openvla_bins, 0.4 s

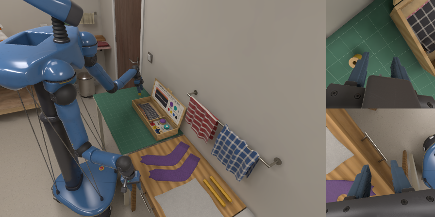R -156 444 1079, 16 78 60, -99 15 7, 40. L -220 -178 1884, 15 83 53, -28 55 -79, 46. Base. Camera 1108, 10 -79 -60

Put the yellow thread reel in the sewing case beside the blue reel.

128 128 128 128 128 128 109 112 109 171 129 125 126 133 128 128 128
